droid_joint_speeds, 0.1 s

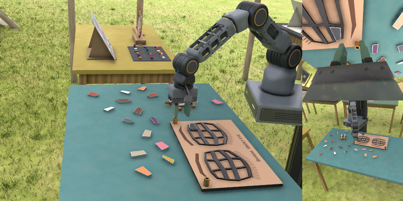R joints -38 47 76 0 56 -72, 499 341 869, 0 1 -100, 94 33 0, 37. Torso joints 462. Base. Camera 558 1566 1441, 4 -92 -40, -100 -7 5

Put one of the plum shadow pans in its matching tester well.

[0.35, 0.56, -0.97, 0.01, 0.41, -0.47, 0.61, 0.000, 0.000, 0.000, 0.00]
